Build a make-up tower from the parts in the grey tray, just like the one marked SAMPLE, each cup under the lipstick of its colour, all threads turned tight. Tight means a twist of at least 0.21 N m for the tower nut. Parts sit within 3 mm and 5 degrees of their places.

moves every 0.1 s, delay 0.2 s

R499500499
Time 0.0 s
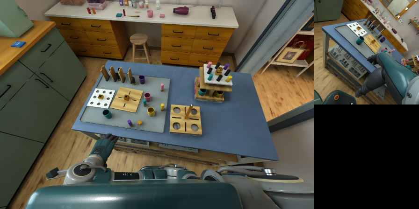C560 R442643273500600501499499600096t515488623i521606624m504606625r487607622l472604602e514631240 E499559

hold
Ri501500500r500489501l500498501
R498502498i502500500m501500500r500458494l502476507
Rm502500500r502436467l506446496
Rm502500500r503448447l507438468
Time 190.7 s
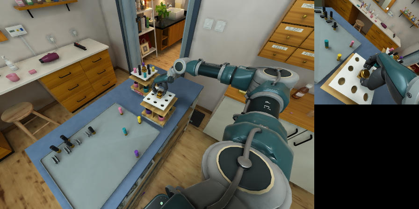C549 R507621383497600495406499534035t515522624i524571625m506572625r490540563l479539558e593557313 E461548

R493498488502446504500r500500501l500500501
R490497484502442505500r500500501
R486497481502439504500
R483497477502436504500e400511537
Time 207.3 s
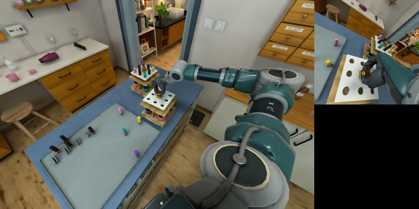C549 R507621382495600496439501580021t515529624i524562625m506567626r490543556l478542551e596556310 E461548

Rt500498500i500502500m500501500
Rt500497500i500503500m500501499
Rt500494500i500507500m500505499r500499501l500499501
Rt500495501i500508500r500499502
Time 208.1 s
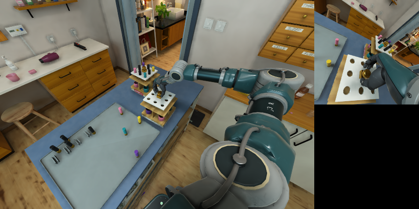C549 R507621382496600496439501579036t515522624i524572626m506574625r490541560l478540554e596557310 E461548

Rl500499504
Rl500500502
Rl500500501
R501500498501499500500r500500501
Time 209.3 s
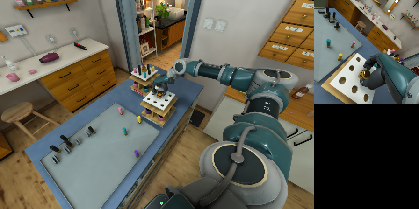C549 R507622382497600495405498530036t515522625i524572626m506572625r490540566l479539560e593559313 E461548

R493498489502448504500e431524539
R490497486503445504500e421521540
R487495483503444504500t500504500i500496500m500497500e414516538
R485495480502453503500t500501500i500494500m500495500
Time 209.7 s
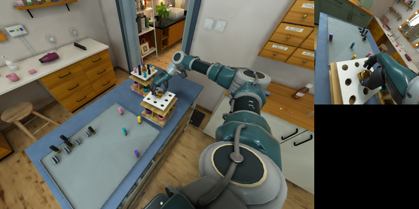C549 R507622382496600496407494463036t515521625i524572626m506572625r490540566l479539560e580564322 E461548

R485494480502466502500i500494500m500495500
R486495479501485501500i500496500m500495500
R487497479500503500500t500507499i499498499m500498499r500500499
R488499481500523499500t501515497i499495498m500496498r500500497l500500498
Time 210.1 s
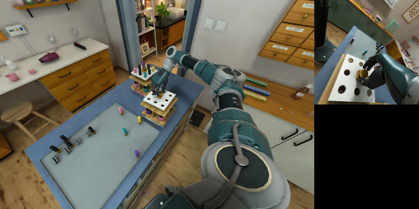C549 R508621382495600495426493433029t515523625i524566626m506567625r490540566l479539560e570565326 E461548

R490500485500538498500t500505500i500499500m501500500r499500500l501500500
R493500489499546498500t501503499i500498500m500497500e509500495
R496501492499548498500t502510497i499494499m500493498r500501499l500500499e508497495
R498501496500547498500t503518494i499491497m499489496r500500497l500500497
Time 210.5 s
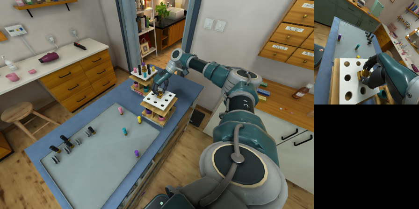C549 R508621382496600495402495480024t514527624i524564625m507567625r490540565l479539559e584563319 E461548

R500501498499546498500i499493498
R501501498499543498500t503519494i499494498m499489496r500500497l501501497
R501501499500540498500t503518495r500500497
R501500498500538498500l501501498
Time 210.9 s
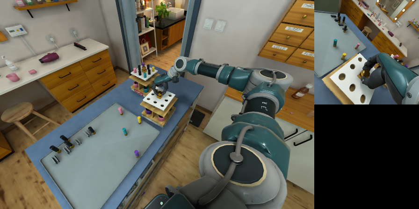C549 R508622382496600495410499543020t515528623i523561624m506566625r490540562l479539556e594558312 E461548

R502500498500538498500r500501497l500500498
R502501498499538497500t502515496m500491497l500500498
R502500498499540497500t502512497i499496499m500492498r500501497l500500498
R502500498499545497500t501510497m500492498l500501498
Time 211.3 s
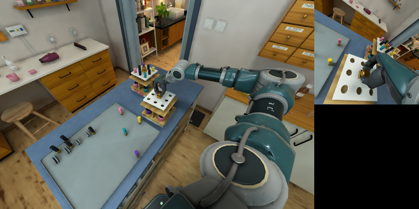C549 R507622382495600495444501583020t515529624i523562625m506566625r490541559l479540553e596557310 E461548

R502500498499549497500t501509498i499496499m500492498r500501498
R502500498499551496500t500507498m500493498e446520537
R502500498499546496500i500496499r500501499l500501499
R502500497499535497500t499506499r499502499
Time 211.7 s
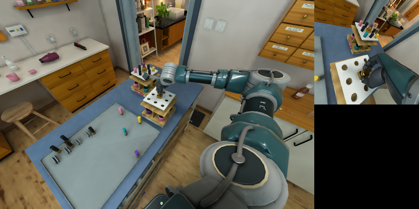C549 R508622382495600496515505599021t516529624i523563625m506567626r490542556l478541551e589560316 E461548

R502500497499520498500t499504499i500498499m500496498r500501500
R502500496500501499500t500501500i499500500m500499500r500499500l500499501
R502500496501482500500t500500499i499501500m500501500
R502501496501465502500t500499500i499502500m500502500
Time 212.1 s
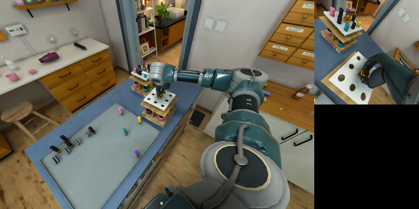C549 R508622382496600495536506593022t517528624i524564625m506567625r490542556l478542551e583562320 E461548

R502501497501455503500t500497500i500501500m500502500
R501501498501450503500t500497500i500501500m500502500
R500501498502451503500t499495501i500503500m500505500r500499502l501500502
R500501498502456503500t499495500i499503499r500499506l501499504
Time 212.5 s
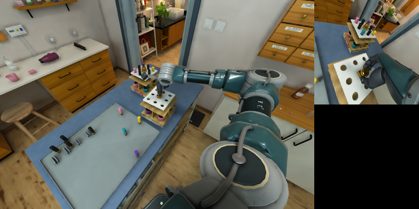C549 R508622382496600494479505598029t517526624i524569626m506570626r490541556l478541552e592559313 E461548

R501500499502461503500r500499505l501499503
R501499500502462503500t499498500i500502500m501500500l501498503
R502500499502463503500m501498499r500500502l501498503e472512523
R501500498502463503500r500500502
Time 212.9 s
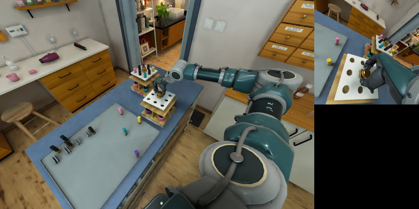C549 R508622382497600495424501565037t515521624i523573625m506574626r490540561l479539556e596557311 E461548

R501498498502460503500m500499500r500500502l500500502
R499499495502456503500r500500502
R496499493502453504500r500500502
R494499490502449504500r500500502l500500501
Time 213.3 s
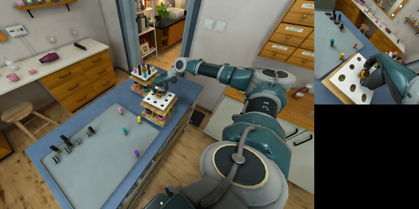C549 R508621383497600496402498521037t515521624i524573625m507573625r490540564l479538558e591559314 E461548

R491498486502445504500
R487496482502442504500i500499500m500499500e414518540
R485495480502449503500t500505500i500495500m500495500
R483494479502460503500m500495500
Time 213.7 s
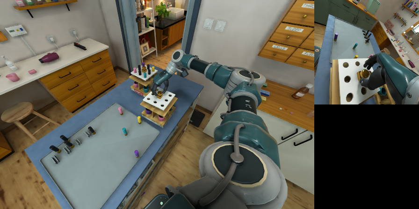C549 R508622382495600495412493453036t515521624i524573625m506572625r490540566l479538559e577565323 E461548

R483495477502472502500t500505500i500495500m500495500
R483496476t500501500i500499500m500499500
R482496476501487501500t500505499i500498499m500498499r500500499l500501500
Rt501513497i499494499m500494498r500500497l501501498
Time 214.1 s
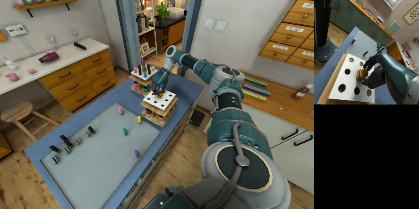C549 R508621383495600495429493429027t515525624i524567625m506567625r490540566l479539559e569565327 E461548

Rt502520494i499490497m499490496
R481497476r500500497l501500497
R482497477501495501500t501519494m499491497r500500497
R483498478501504501500l500500498
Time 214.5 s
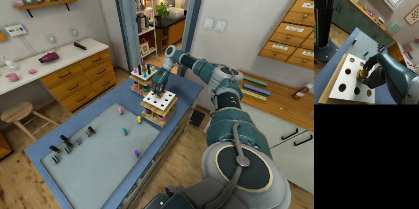C549 R508621382496600495430493429022t516528624i524564625m506565624r490540563l479539557e568565327 E461548

R486499480500520500500r500500497l500500498
R489500484500537498500l500500498
R493501488499549497500r500501497l500501498e512499494
R496502492499554497500e512497493
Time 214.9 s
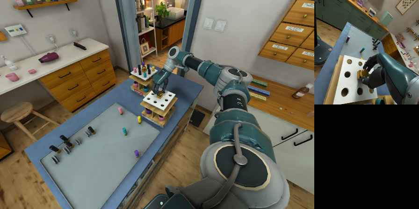C549 R508621382497600495405496468021t514528624i524563624m506564624r491540559l479539554e578564322 E461548

R498502495499552498500t503519494i499494499l500501498e506498496
R500502498499547498500i499495499r499501498e497501502
R500502498499543498500
R501503498499541497500t504517495i499497499r499501499l500501499
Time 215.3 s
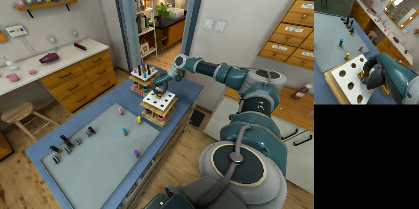C549 R507621382497600495405498530020t514528624i523562624m505565625r490541557l479541552e592559313 E461548

R501503498499539497500t503516496m501493498r500502499
R502502498499538497500t503515496
R502502498499540497500
R502502498499543497500t503513497
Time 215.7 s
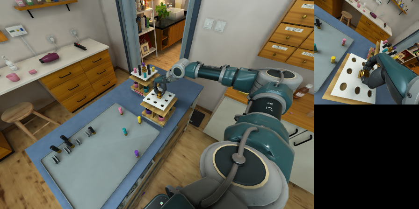C549 R507621382496600494435502576020t514529624i523562624m506566625r490543556l478542551e596557311 E461548

R502502498499546496500t503511497i500497499m499493498
R502502498499550496500e452516535
R502501498499550496500t501509497
R502500498499539496500t501510497m500491497
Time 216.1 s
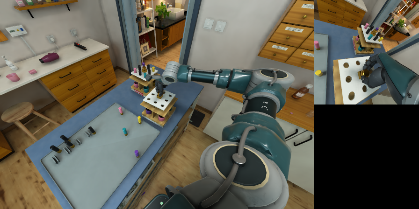C549 R507621382495600494493506600020t516530624i524564624m506567625r490543556l478542551e590559315 E461548

R503501498499523498500t500507498i499497499m500494498
R503501497500503499500t500502500i500499500m500498500
R503501497500485500500t500499500i500501500m500501500
R503501497500468501500t500499500i500501500m500501500
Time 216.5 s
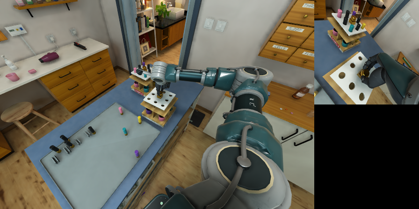C549 R508621382495600495528507596021t516530624i524564624m506567625r490543556l478542551e585560319 E461548

R502502497501456502500t499498500i500502500m500502500
R502502497502452503500t499497500i500501500m500502500
R501501498502454503500t499494500i500503500m500504500r500499502l500499501
R501500499502458503500i499504500m500503499r500497503l500498504
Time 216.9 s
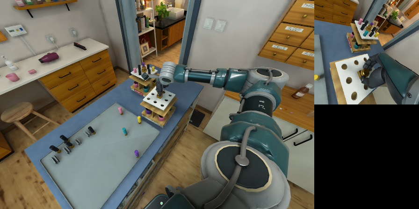C549 R507621382497600494466505594028t516527624i524568625m506571626r490543556l478542551e593558313 E461548

R502500499502461503500r500498506l500499503
R502500499502462503500t500498500m500500499r500499504l501499505
R502500499501462503500m500499500
R501499499501463503500r500501504l501499504
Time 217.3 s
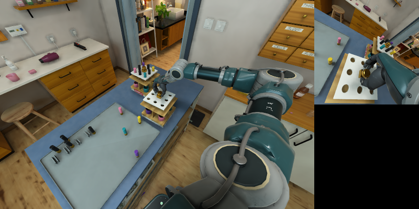C549 R508621382497600495421501561036t515522624i523572625m506573625r490540561l478540556e596557311 E461548

R500499497502460504500e459517531
R498499494502454504500r500500502
R496498493502450504500r500500502l500500501
R493498489502447504500r500499501
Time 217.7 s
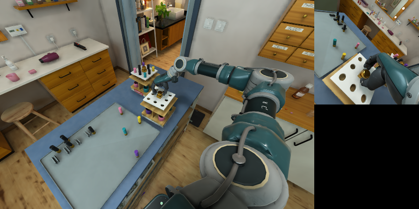C549 R508621382497600496401498515036t515522624i523572625m506573625r490541565l479539559e590559315 E461548

R490498485502444504500
R486497481502442504500
R484496477502447504500t500503500i500496500m500496500e413512533
R482497475502457503500e422508525
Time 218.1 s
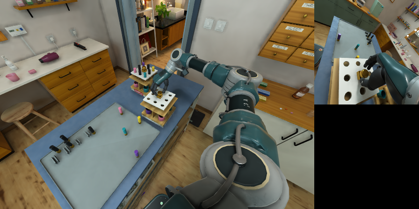C549 R508621383495600496415494447036t515522624i523572625m506572625r490540566l479539559e575565324 E461548

R483498475502474502500t500503500i500496500m500496500e438506519
R483498476501493501500t500503500i500496500m500496500
R485498478500513500500t500498500i500496500m500496500
R488500481499530498500t500503500i500499500m500498500
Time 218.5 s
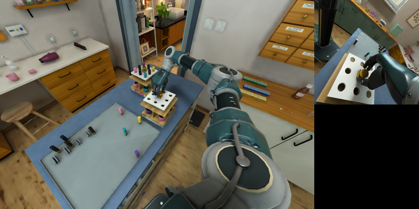C549 R509622382495600496427494431027t515525624i523567625m506567625r490540566l479539559e569565327 E461548

R491500485499541498500t501511498i500496499m500495498r500500498l500500498
R493501488499546498500t501519495i499493498m500492497r500500497l501500497e509499496
R496501492499548498500t501518495
R498500496499549497500t502518495i499494499m500490497r500500497l501501497
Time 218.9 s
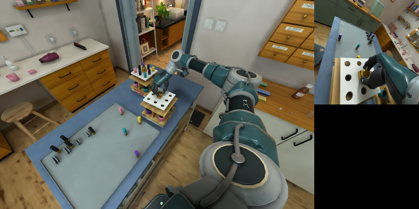C549 R508622382497600495402496480021t515528624i523563624m506566625r490540564l479539558e584562319 E461548

R499501498499547497500m500489496r500500497
R500501498499543498500l500500498
R501501498499540498500t503516495r500500497l500500498
R501501498500538497500t503514496i500496498m500491497l500500498
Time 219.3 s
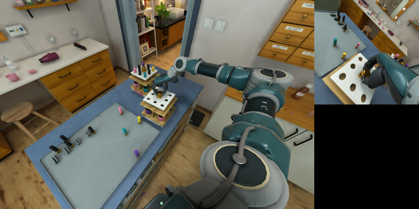C549 R508622382496600494413500550020t514529624i523562625m506566625r490540560l479540555e594557312 E461548

R501501498500538497500t503512497i500497499m500492498r500501497l500501498
R502501497499538497500t503511497l500501498
R502501497499541497500m499491497
R502501498499545497500i499497499m499491497r499501499l500501499
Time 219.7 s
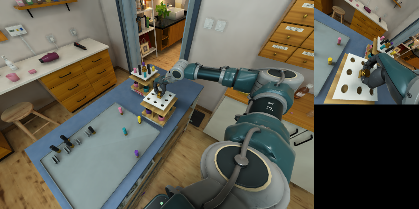C549 R508622382496600494444503583021t515530624i524563625m507567625r491541557l479540552e596556311 E461548

R502501498499548497500t502509498m499491497l500501499e454514534
R503501498499549496500m500489497r499501499
R503500498499541496500t502511497i499495499m500488496r500502499
R501500496500496500500m499488496
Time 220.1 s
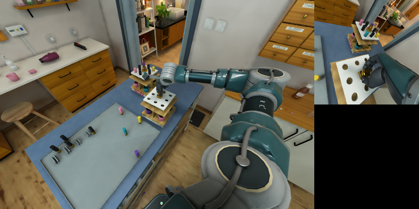C549 R508622382495600494506506600021t515530624i524563625m506568626r490542556l478542551e589559316 E461548

Rt503511497
Rt504511497
R501500497500500500500
R501500497t500509497
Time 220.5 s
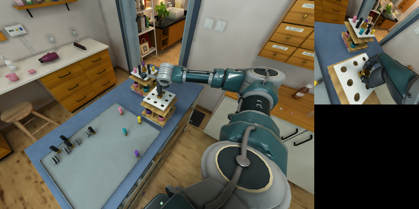C549 R507622382495600494502506600020t517531624i524564625m506568626r490543556l478542551e589559316 E461548

R500499496500500500500m500490497
hold
hold
Rt499508498i499494498
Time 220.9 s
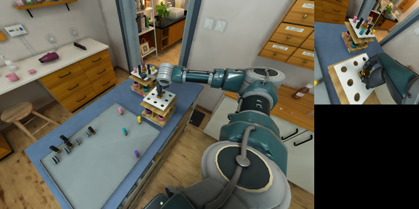C549 R507622382495600494502506600020t517531623i524564625m506568626r490543556l478542551e589559315 E461548

Rm500490497
Rt500504499i499497499m500495498
Rt501500500i500500501m500499500
Rt500499500i500501500m500501500
Rt500498500i500501500m500501500
Rt500497500i500501499m500501499
Rt500496500i500502499m500502499
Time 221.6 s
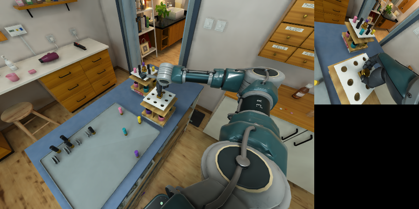C549 R507622382495600494502506600024t517530624i524567626m506572627r490543556l478542551e589559316 E461548

Rt499494500i499506499m500503499r500499502l500499501
Rt499494501i499506500m500502499r500498506l501498505
Rt499496501i500503501m500500499r500498504l500499504
Rm500498500r500497504l500499503
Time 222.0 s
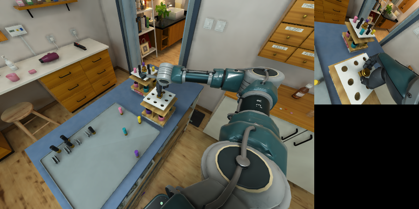C549 R507622382495600494502506600034t516524624i524572625m506574626r490542558l478541552e589559316 E461548

Rt499499500i500499500r500498504l501498503
Rl501498503
hold
Rr500501502l500500501
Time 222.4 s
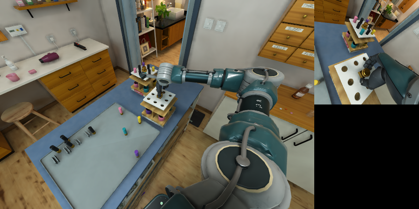C549 R507622382495600494502506600036t516522624i524572626m506573625r490539563l479539557e589559316 E461548

Rl500501501
hold
Rl500501501
hold
R501499499
hold
R501500498
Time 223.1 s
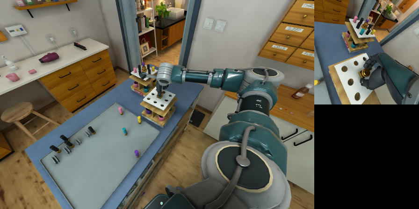C549 R507622382495600494502506600036t515521624i524572625m506573626r490540566l478539559e589559316 E461548

hold
R501495498
R501486499m500499500
R493482494501503499500t500502500i500499500
R482484486501507499500t500509498i500496499m500495498r500500499l501500499
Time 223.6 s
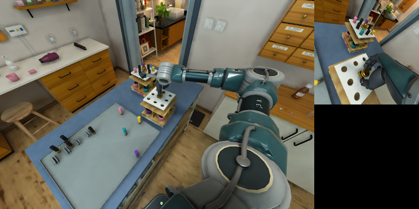C549 R507619382495600494502506600036t515521624i524572625m506572626r490540566l478539559e589558316 E461548

R468491478502512499500t500503500i500499500m500498500r500500501l501500500
R460500473502516498500t500509498i500496499m500495498r500500499l500500499
R455508470502518498500t500497501i500502501m500501501r500500501l500500501
R455513469502518498500i500500501e422519529
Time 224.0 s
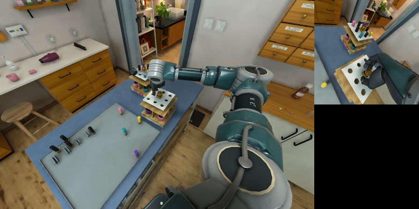C549 R493616374496600497521504598025t515529623i524569625m506568624r490540565l479539559e579561323 E461548

R459522471502516498500
R465532475502514498500
R475544480501510498500
R486551488500506499500
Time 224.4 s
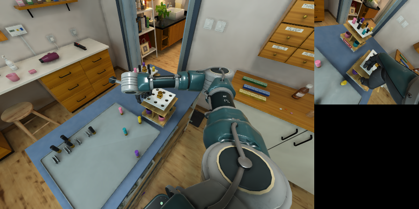C549 R477626363498600500542500591030t515524624i524570626m506570625r490540566l479539560e558568330 E461548

R495552493500503500500e465526498
R499548496e470522497
R500537498e474519497
R500526498e475515498
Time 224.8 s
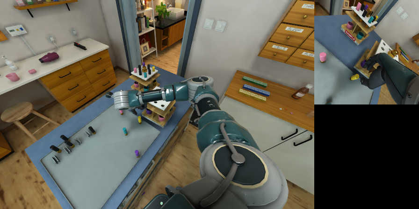C549 R474645362499600500546500589031t515524624i524570626m506570625r490540566l479539560e550578330 E461548

R501515498
hold
R502502499m500502500
hold
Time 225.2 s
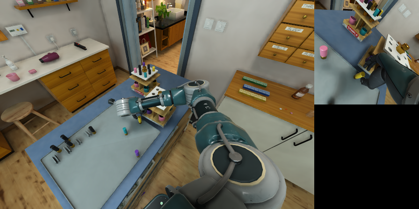C549 R474652362499600501546500589030t515524624i524570626m506568625r490540566l479539560e549580329 E461548

Rm500503500
R501503499499500500500
R501510499
R501515498499500500500m500503501
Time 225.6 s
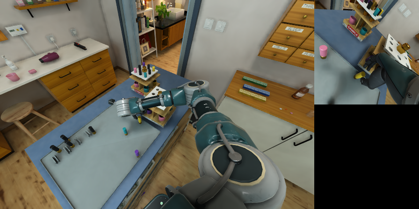C549 R474653362499600500546500589030t515524624i524570626m506569625r490540566l479539560e549581329 E461548

R501516498t500501500i500498500
R501511497t500506500i500493499m500494500
R500506497t500511500m500487500
Rt500507500i500494500
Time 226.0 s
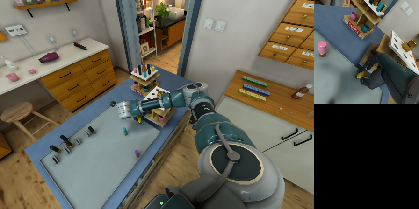C549 R475658362499600499546501589025t515527624i524566625m506568626r490540566l479539560e548583328 E461548

Rt500504500i500496500m500494500
Rt500499500i500496500m500499499
Rt500506498i500499499m500496498
Rt501514496i499496499m500492497r500500497l500500498
